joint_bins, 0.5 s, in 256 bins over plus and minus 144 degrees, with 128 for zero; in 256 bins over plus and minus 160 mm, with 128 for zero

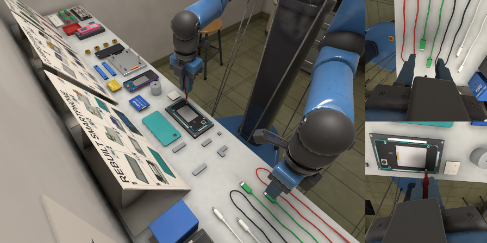R joints -26 -10 110 0 -100 11, 341 -87 100, 0 0 -100, 26 -97 0, 13. L joints 20 -3 103 0 -100 69, 396 332 102, 0 0 -100, 100 -1 0, 43. Torso joints 786. Base. Camera 693 349 605, -38 -50 -78, -78 63 -2

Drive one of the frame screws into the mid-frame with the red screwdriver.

128 128 128 128 128 71 0 128 128 128 128 128 128 117 128 128 128 128
